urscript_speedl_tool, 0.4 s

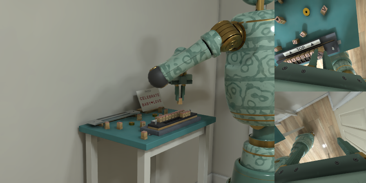R 728 96 2038, 0 100 0, 78 0 62, 110. L 215 319 1660, 0 100 1, 96 0 27, 17. Base. Camera 438, 0 17 99, 100 -1 0

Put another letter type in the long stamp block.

speedl(in_tool([0.000, 0.000, 0.000, 0.00, 0.00, 0.00]), a=5) # right
rq_move(0) # right
speedl(in_tool([-0.144, -0.045, 0.009, 0.00, -0.01, 1.75]), a=5) # left
rq_move(255) # left
set_base([0.000, 0.000, 0.000])
